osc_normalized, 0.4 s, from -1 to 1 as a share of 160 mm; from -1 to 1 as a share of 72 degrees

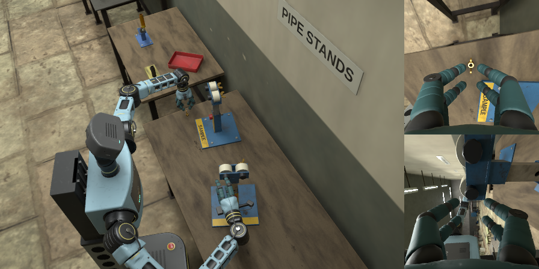R 452 -24 1062, -13 99 -5, -1 -5 -100, 41, tips 19 -28 131, 19 29 131, -19 28 131, -19 -28 131. L 351 664 836, 0 0 -100, 100 10 0, 18, tips 19 17 131, 19 -17 131, -19 -17 131, -19 17 131. Base. Camera 375 -831 2375, 2 64 -77, 99 -13 -8

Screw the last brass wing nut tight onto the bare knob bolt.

[0.002, -0.003, 0.000, 0.000, 0.000, 0.000, 0.26, 0.000, 0.000, 0.000, 0.000, 0.000, 0.000, 0.000, 0.000, 0.000, 0.000, 0.000, 0.000, -0.001, 0.000, -0.005, -0.002, 0.003, 0.000, 0.67, 0.000, 0.000, 0.000, 0.000, 0.000, 0.000, 0.000, 0.000, 0.000, 0.000, 0.000, 0.000, 0.000, 0.000, 0.000]
